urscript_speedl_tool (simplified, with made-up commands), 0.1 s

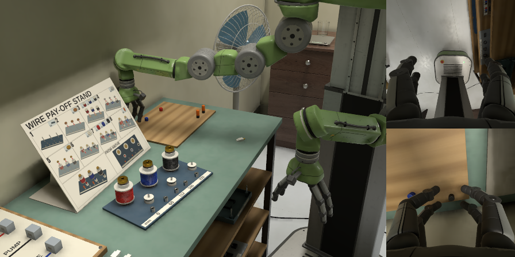R -270 698 1476, 0 100 0, -59 0 -81, 40, tips 18 -28 146, 18 28 147, -18 28 147, -18 -28 147. L 283 703 915, 0 100 0, -74 0 67, 126, tips 18 74 147, 18 -74 147, -18 -74 147, -18 74 147. Base. Camera 748, -1 45 89, 100 3 0

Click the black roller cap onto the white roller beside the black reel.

right: speedl(in_tool([0.001, 0.005, 0.083, 0.00, 0.00, 0.00]), a=5)
right: rq_move(186)
right: set_thumb([0.000, 0.046, 0.002])
right: set_index([0.000, -0.048, -0.001])
right: set_middle([0.000, -0.049, 0.000])
right: set_ring([0.000, 0.049, -0.001])
left: speedl(in_tool([0.000, 0.000, 0.000, 0.00, 0.00, 0.00]), a=5)
left: rq_move(0)
left: set_thumb([0.000, 0.000, 0.000])
left: set_index([0.000, 0.000, 0.000])
left: set_middle([0.000, 0.000, 0.000])
left: set_ring([0.000, 0.000, 0.000])
set_base([0.000, 0.000, 0.00])
